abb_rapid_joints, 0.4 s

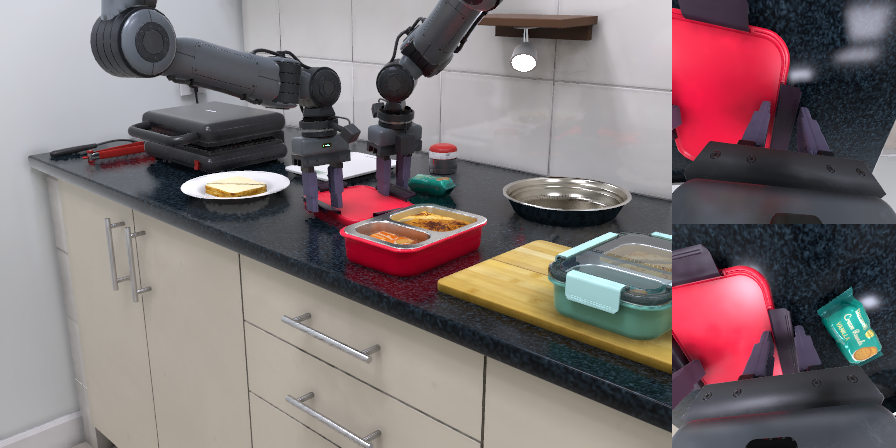R joints 40 -4 -68 39 -49 -42 -132, 459 37 887, 5 7 -100, 83 -56 0, 32. L joints -13 1 -17 91 -9 -80 81, 309 109 887, -5 -7 -100, -82 57 0, 39. Torso joints 692. Base. Camera -899 -529 1284, 85 43 -31, 45 -89 -3
T_ROB_R: MoveAbsJ [40.1,-4.2,-67.8,39.2,-49.3,-42.2,-131.8], vmax, fine, tool0;
T_ROB_R: g_MoveTo 31.5;
T_ROB_L: MoveAbsJ [-13.0,0.8,-17.1,91.0,-9.2,-79.7,81.2], vmax, fine, tool0;
T_ROB_L: g_MoveTo 38.8;
Set_torso [692.4];
Set_base [0.0,0.0,0.0];

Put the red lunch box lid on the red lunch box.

T_ROB_R: MoveAbsJ [40.1,-4.2,-67.8,39.2,-49.2,-42.2,-131.7], vmax, fine, tool0;
T_ROB_R: g_MoveTo 22.3;
T_ROB_L: MoveAbsJ [-13.0,0.8,-17.1,90.9,-9.2,-79.7,81.2], vmax, fine, tool0;
T_ROB_L: g_MoveTo 22.3;
Set_base [-0.2,-0.1,0.0];
